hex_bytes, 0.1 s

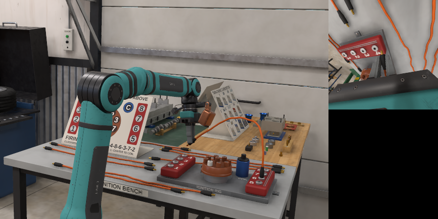R 135 421 1568, 7 96 -28, 48 21 85, 14. Base. Camera 539, 1 18 98, 100 -5 0

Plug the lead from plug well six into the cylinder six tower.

73C73B80A7486C8717FFF800800800
